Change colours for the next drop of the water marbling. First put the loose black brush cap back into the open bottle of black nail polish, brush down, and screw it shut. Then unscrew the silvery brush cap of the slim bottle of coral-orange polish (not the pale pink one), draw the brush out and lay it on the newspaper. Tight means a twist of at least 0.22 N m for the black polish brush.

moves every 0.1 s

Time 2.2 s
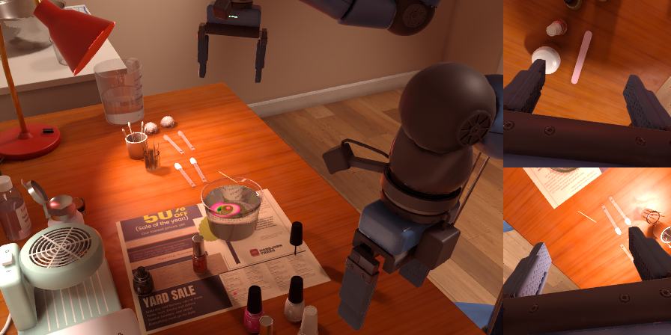C533 R486589467492599492400492503094e566557473 L533601342492600501579506562094e612557366

R500500500500500500495 L500500500500500500495
R502500498501494501500 L500502507504501502500
R504501495502486503484 L500505517509502506488
R507502491503475505500 L501509527515503509500
R509502486505464507483 L502511535519504511493
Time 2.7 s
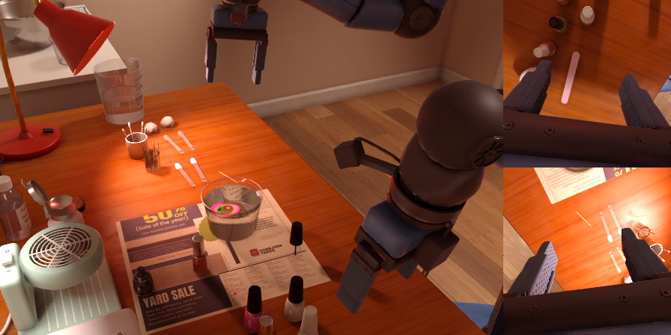C533 R488590464488599493404487474071e569558472 L533604351483597518580503559076e616558367

R511503484506458508500 L501511538521504512500
R511503483506457508489 L501511538521504513492
R511503483506456508500 L501511538522505513500
R511503483506455508489 L501510538522505513493
R511503483506455508500 L502509538522504513500
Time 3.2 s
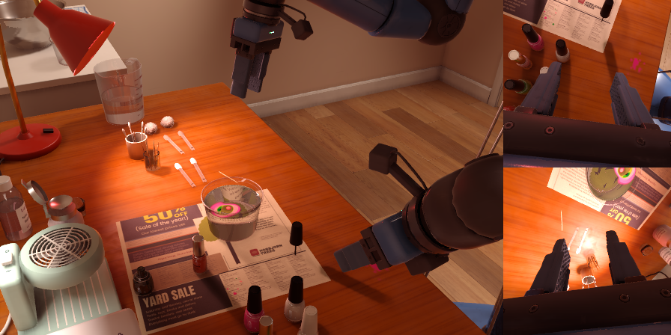C533 R494591454479597491459483411045e580561471 L533610372465575556585500553060e627561369

R511503483506456508497 L502509538521504513496
R512503483508457509500 L502508533519504512500
R511504483510457509500 L502506526515503509500
R510503483512457509500 L502503516510502506500
R510503484513457510500 L501501506
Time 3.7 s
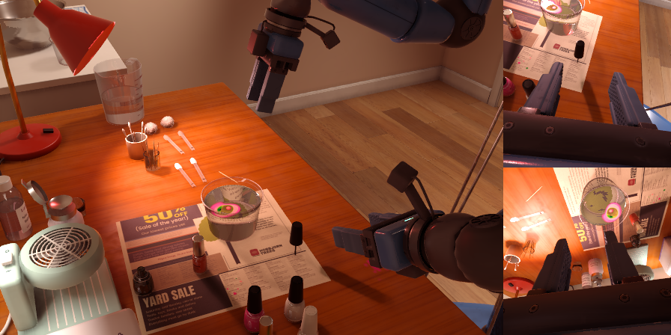C533 R500593446472595489532498405042e589563471 L534614386459551576588500548056e630562370

R511503484513458511500
R511503484513458511500
R511503484514458510500
R511503484514458510500
R510502484513458510500
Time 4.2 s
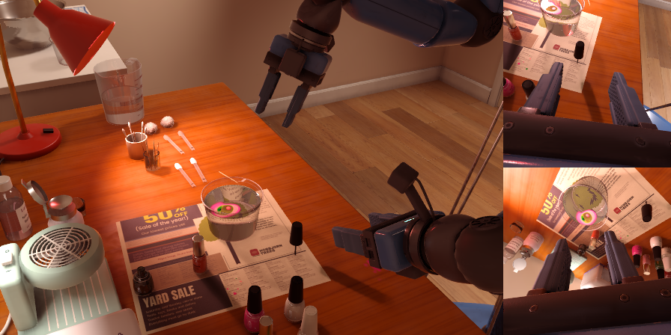C533 R506595437463592487587530461042e598563474 L534614386458550576588500548056e630562370

R511503483513458510500
R511503483515458511500
R511503485518459511500
R510502486519461512500
R510502485520461512500
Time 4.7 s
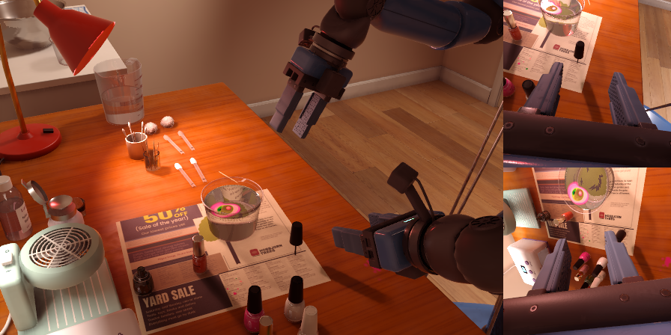C533 R512596427455588484573546551042e604563477 L534614386458550576588500548056e630562370

R510503485520461512500
R510503485520462512500
R510503485520462512500
R510502485521461512500
R510502485521461512500
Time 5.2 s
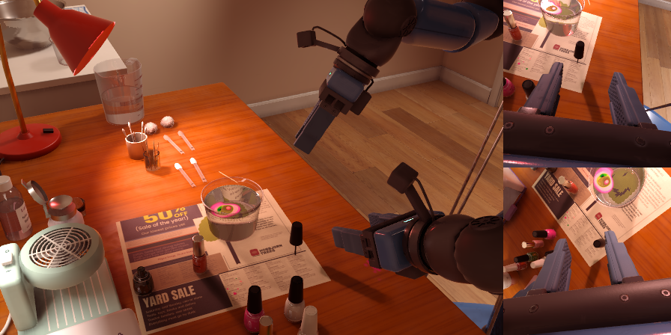C533 R517598418448584483506524597042e607562481 L534614386458550576588500548056e630562370

R510503485520462512500
R507513487516468510500
R501530490511479506500
R498535493506489503500
R497528496
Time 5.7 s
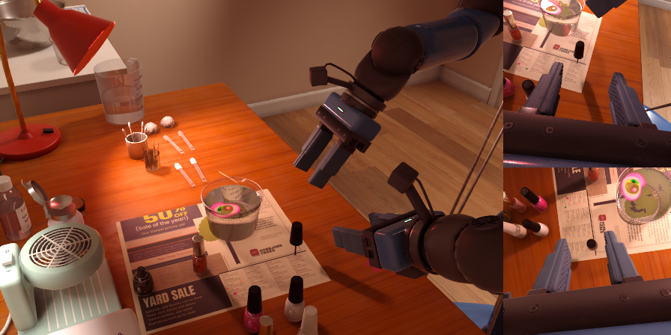C533 R519609413446581479463500593042e607562483 L534614386458550576588500548056e630562370

R498517499
hold
hold
hold
hold
hold
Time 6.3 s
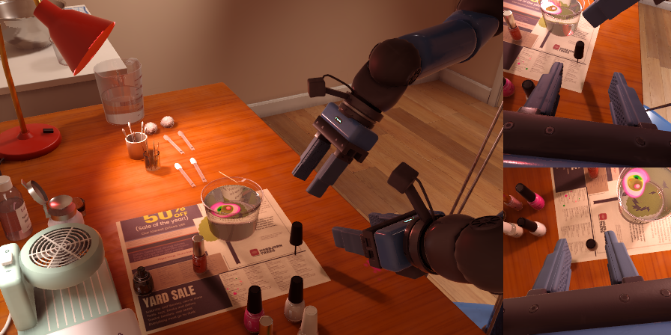C533 R519613413446581478463500593042e607562482 L534614386458550576588500548056e630562370

Re500503500 Le501503500
Re500507500 L500499501e502507501
R500499500e500510500 Le503511501
Re500513500 Le503513501
Re500515500 Le503515501
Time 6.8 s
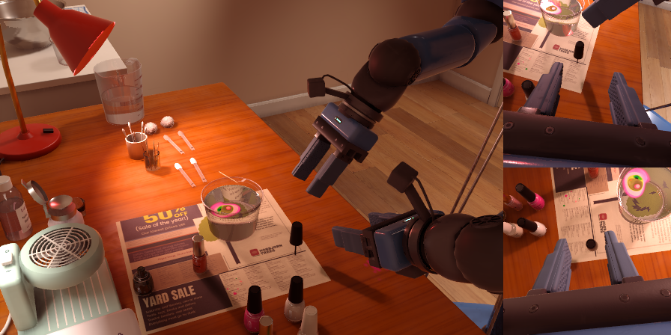C533 R519613413446581478463500593042e607566482 L534614386459550576588500548056e631566371

R500499500e500517500 Le503517501
Re499519499 Le503519501
Re499520499 L500499500e502520501
Re498520498 Le502520501
Re498520498 Le501520500
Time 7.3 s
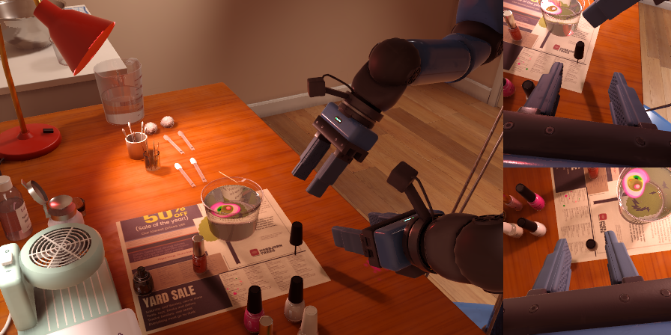C533 R519613413446581478463500593042e606576482 L534613386458550576588500548056e633576371

Re498520497 Le501520500
Re497520497 Le500520500
Re497521497 L500500500e500520500
Re497520496 Le499519500
Re497517496 Le499516499
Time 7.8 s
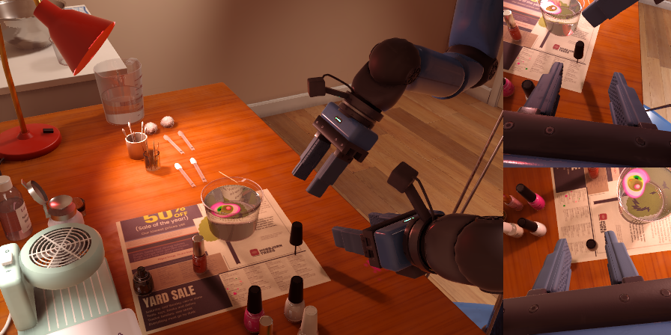C533 R519613413446581478463500593042e604588480 L534614386459550576588500548056e633587372

R499500500e497513497 Le499512499
R500501500e498510498 Le499509499
Re499507499 L500501500
L500501500
hold
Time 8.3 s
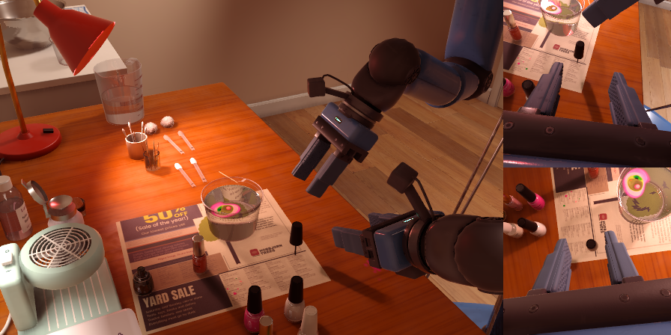C533 R519613413446581478463500593042e603593479 L534614386458550576588500548056e632592371

hold
hold
R499512500
R498523500
R497531499
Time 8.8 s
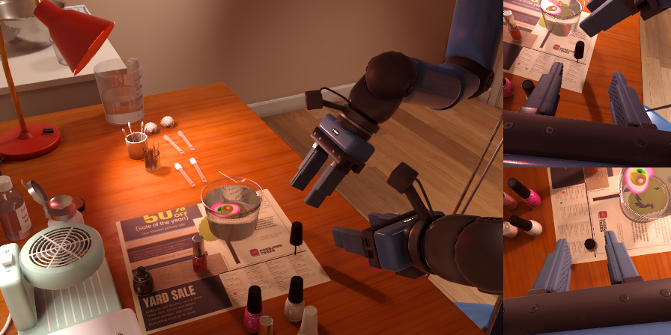C533 R518620412446581478463500593042e604592480 L534614386458550576588500548056e632592371

R497535499500499501500
R497537499
R496536499
R494530498
R493521497
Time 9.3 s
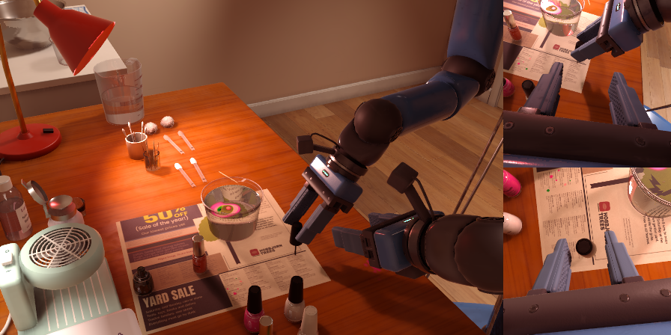C533 R516637412445581478462500593042e605592480 L534614386458550576588500548056e632592371

R496510497
R499503499
hold
R500499501500500500477
R500499500
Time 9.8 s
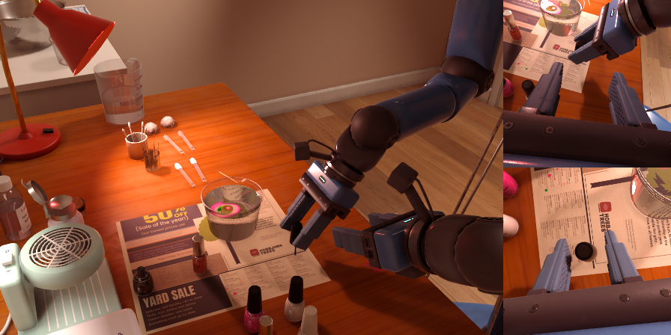C533 R514640411445581478462500593042e604592480 L534614386458550576588500548056e632592371

hold
hold
hold
hold
hold
R500500500500500500496
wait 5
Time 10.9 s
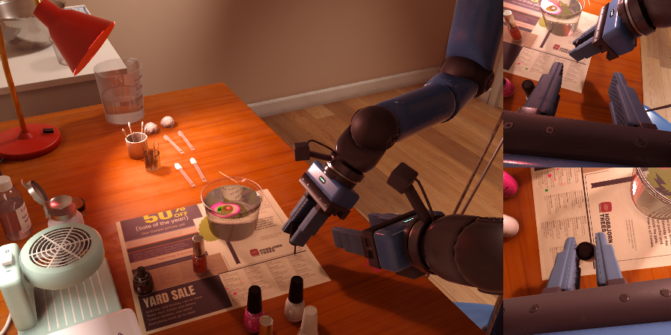C533 R514640411445581478462500593022e604592480 L534614386458550576588500548056e632592371

R499488500
R496475499
R492462497
R487454496
R474459491500501500500
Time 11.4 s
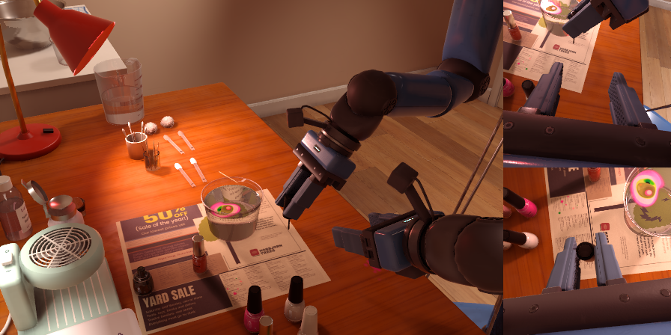C533 R511624410445581478462500593022e601593476 L534614386458550576588500548056e632592371

R461472487
R451485484500502500500
R447495483500503500500
R447499483
R448500483500502500500
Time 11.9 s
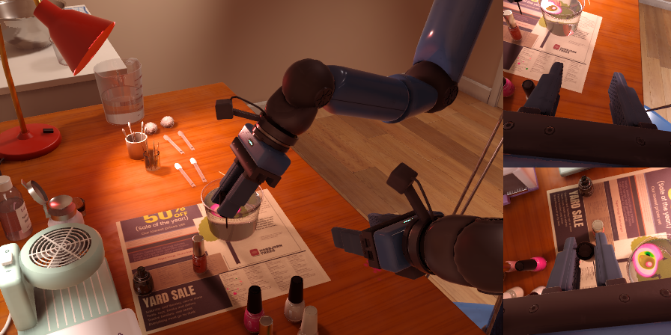C533 R485617401445581480465500594022e579590460 L534614386458550576588500548056e632592371

R449505483
R451511483500502501500
R462516487
R475518492
R489512496
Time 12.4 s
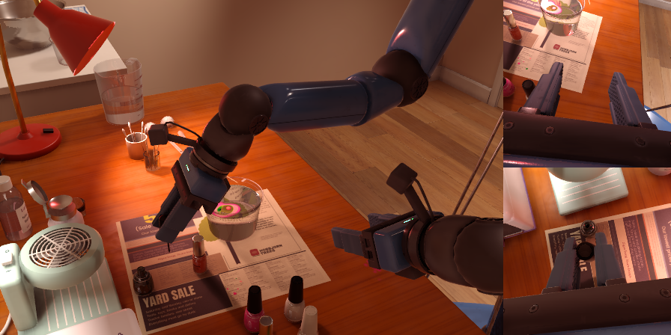C533 R461623394444581481468500595022e561581449 L534614386458550576588500548056e633592371

R498504499
hold
hold
R493502497
R485503495
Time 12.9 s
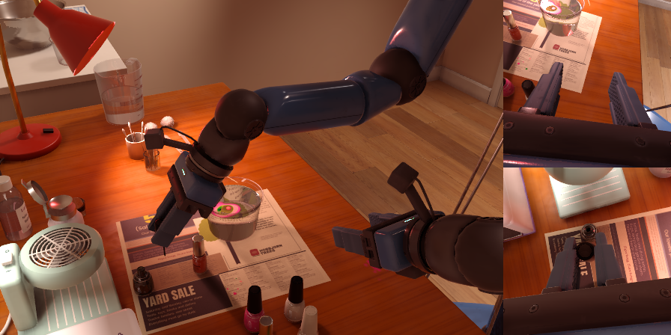C533 R459624393444581481468500595022e560580448 L534614386458550576588500548056e632592371

R478503493
R476504492
R483504494
R493503497
R499503500
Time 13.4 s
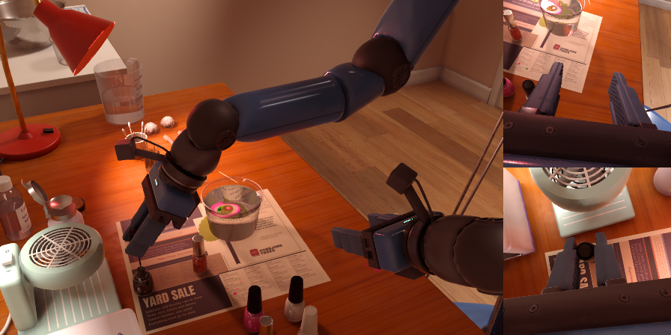C533 R450627390444581481468500595022e551574444 L534614386458550576588500548056e632592371

R500503500
R501504500
R500504500
R500507500
R500509500
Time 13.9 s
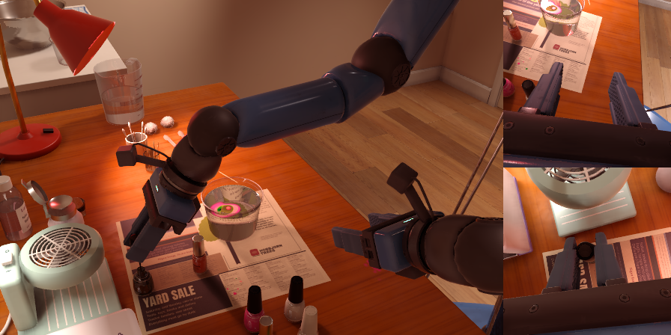C533 R450630390444581481468500595022e551574444 L534614386458550576588500548056e632592371

R501511500
R501513500
R500513500
R500511500
R500508500
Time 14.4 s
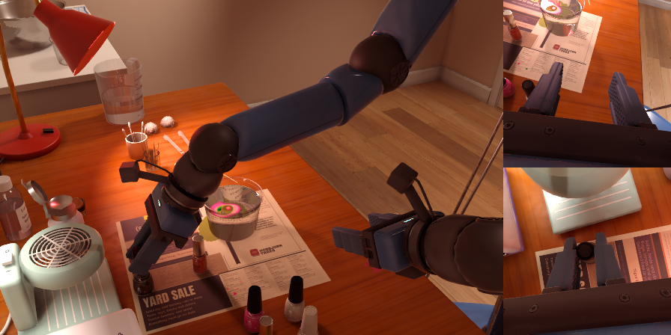C533 R451637390444581481468500595022e550573443 L534614386458550576588500548056e632592371

R500506500
hold
hold
hold
hold
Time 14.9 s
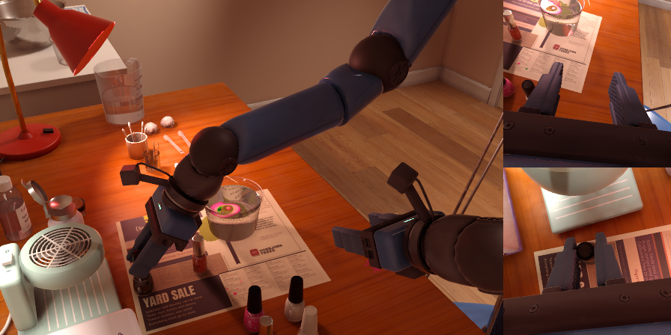C533 R450637390444581481468500595022e549572443 L534614386458550576588500548056e632592371

hold
R501501500501500500522
hold
hold
hold
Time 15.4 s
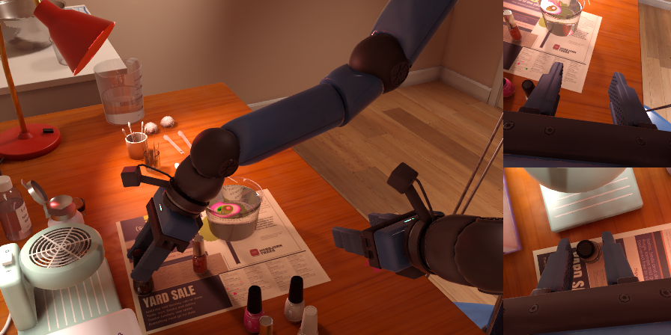C533 R451638390444581482468499595043e550573443 L534614386458550576588500548056e632592371

R499499500
hold
R499501500500500499500
R498507500500500497500
R497512499501500496500
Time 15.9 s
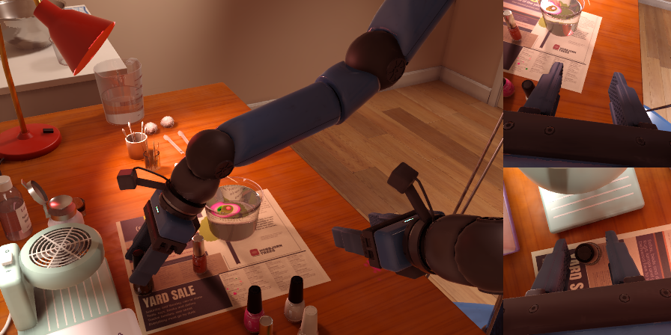C533 R450640390446582482468500595044e548571442 L534614386458550576588500548056e632592371

R497515499501500495500
R497512499501500496500
hold
hold
R501499500500500500480
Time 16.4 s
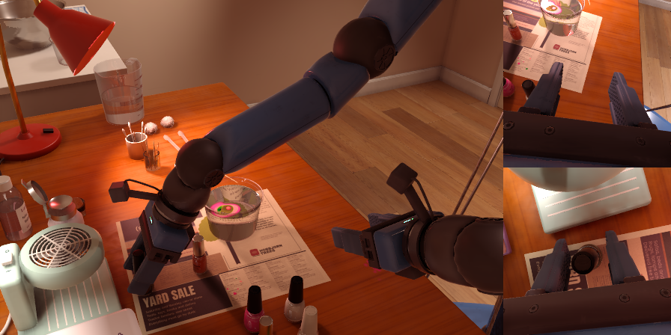C533 R449644390450585483468500595044e542564439 L534614386458550576588500548056e632592371

hold
hold
hold
hold
hold
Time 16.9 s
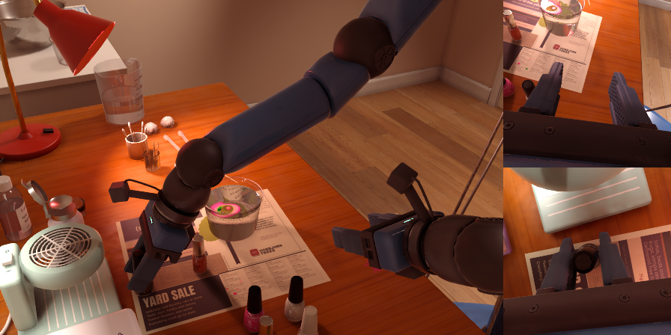C533 R449644390450585483468500595030e542564439 L534614386458550576588500548056e632592371

hold
R500500501500500500492
hold
hold
hold
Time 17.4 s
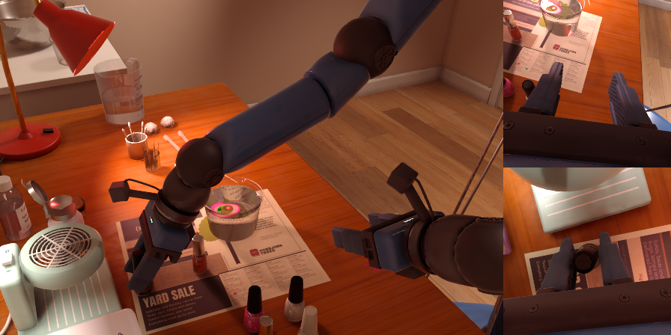C533 R449644390450585483468500595030e542564439 L534614386458550576588500548056e632592371

hold
R500489500
R501476500
R502462501
R503451502
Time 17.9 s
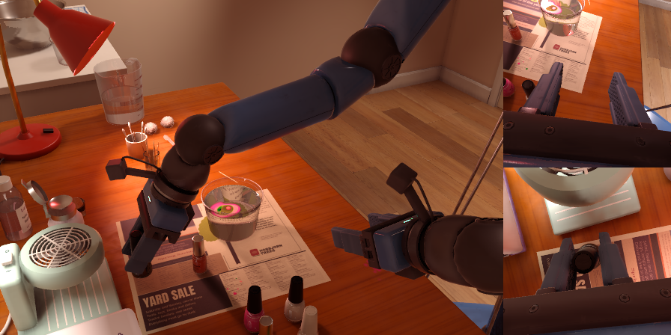C533 R450632390450585483468500595030e546569441 L534614386459550576588500548056e632592371

R505446502
R508448502
R521457503499499501500
R535469505498498502500
R546484506497497503500
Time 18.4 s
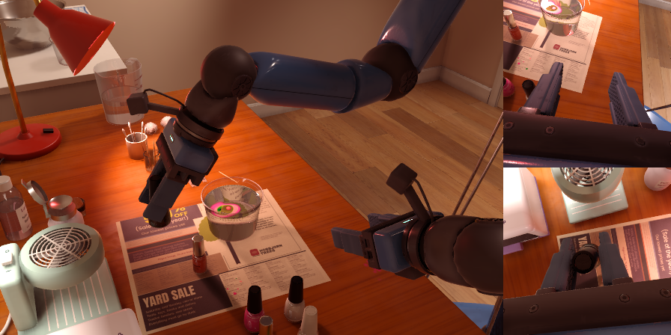C533 R461609392448583480466501594030e555577446 L534614386459550576588500548056e632592371

R552494507497497504500
R554499507497497504500
R554500507497497503500
R553501507496497503500
R553501507496497503500 L500501501
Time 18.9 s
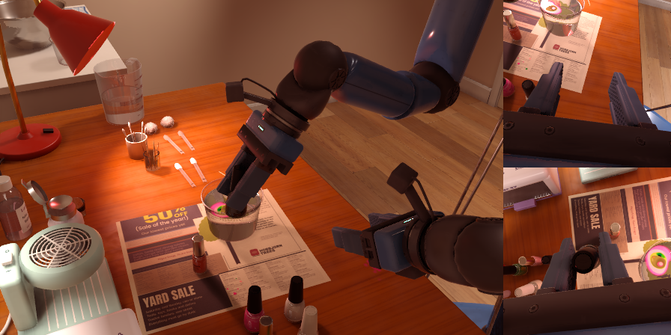C533 R488608396444578473461504592030e579590459 L534614386459550576588500548056e632592371

R553500507497497503500 L499507504502501503500
R553501507497497503500 L498515507503502506500
R551507506497498503500 L497525512505502510500
R545514506497498503500 L496533516507503513500
R535525505 L495538517507503514500
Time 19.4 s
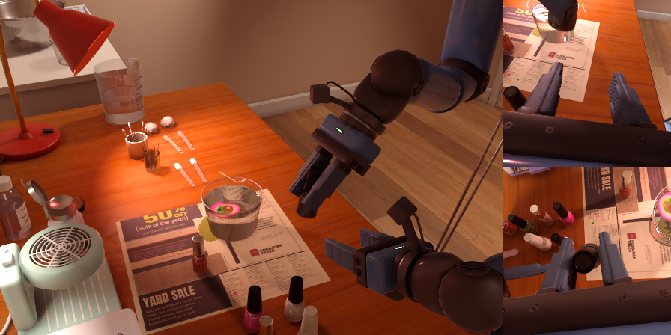C533 R518612400441573465456507590030e601593477 L533627392455535582589511544056e633592372

R524534503 L493536518507503514500
R517539502500499500500 L492530520505502510500
R513538502 L490521520502501505500
R510531502 L491513519500501502500
R507522502 L493507515
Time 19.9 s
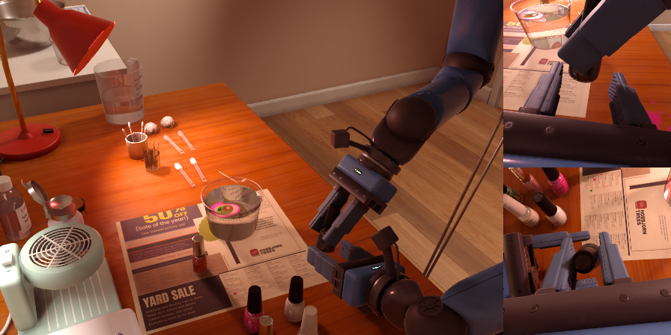C533 R526631401441573465455507589030e607591486 L528639403454524585588519542056e625591371

R504511501 L497503508500500500500
R502504500
hold
L500500499500500500465
hold
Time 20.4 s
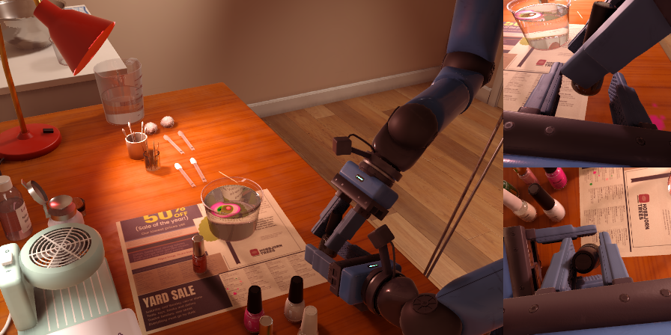C533 R526633401441573465455507589030e607591487 L527640404454524585588519542056e624591371

hold
hold
hold
hold
hold
